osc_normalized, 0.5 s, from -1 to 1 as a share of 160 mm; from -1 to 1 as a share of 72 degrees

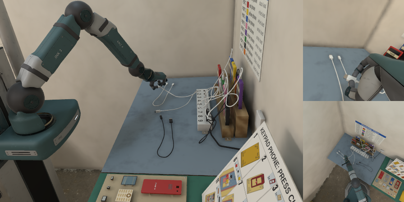R 434 533 56, -5 35 -93, 83 53 16, 3, tips 18 34 107, 18 59 108, 6 45 63. Base. Camera 611 -655 606, -17 87 -46, 99 13 -11

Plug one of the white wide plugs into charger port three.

[0.318, -0.122, 0.063, -0.090, -0.227, 0.121, 1.00, 0.000, 0.000, 0.000, 0.000, 0.000, 0.000, 0.000, 0.000, 0.000, 0.000, 0.000, 0.000]
